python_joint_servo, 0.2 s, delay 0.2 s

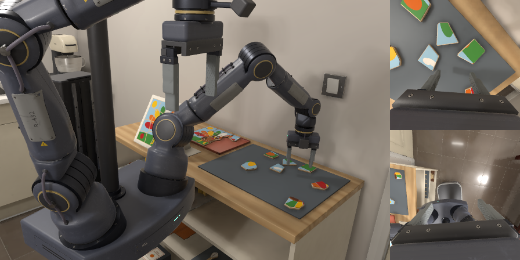R joints -24 11 17 67 -20 115 34, 354 -129 453, 0 0 -100, 0 -100 0, 110. L joints 10 41 -56 83 25 56 46, 389 561 57, 0 1 -100, 93 36 0, 71. Torso joints 535. Base. Camera 644 -570 587, -51 79 -35, 84 55 2
right.servo_j([-0.424, 0.191, 0.288, 1.169, -0.350, 2.003, 0.601])
right.gripper.move(0.110)
left.servo_j([0.170, 0.708, -0.982, 1.445, 0.442, 0.977, 0.806])
left.gripper.move(0.071)
torso.move(0.535)
base.move(0.000, 0.000, 0.000)

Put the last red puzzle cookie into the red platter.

right.servo_j([-0.424, 0.190, 0.288, 1.169, -0.349, 2.003, 0.601])
left.servo_j([0.096, 0.855, -0.959, 1.297, 0.486, 1.029, 1.053])
